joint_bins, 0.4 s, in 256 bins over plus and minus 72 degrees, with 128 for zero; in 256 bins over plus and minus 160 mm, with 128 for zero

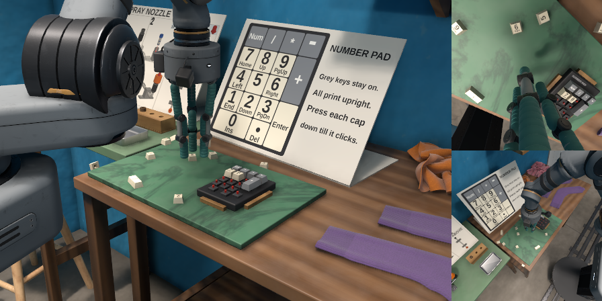R joints 43 -54 32 110 -12 45 -65, 520 -41 849, -1 0 -100, 90 -44 -1, 27. Torso joints 702. Camera -237 -482 1197, 83 41 -37, 44 -90 1

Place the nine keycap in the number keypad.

114 125 135 114 126 137 156 53 128
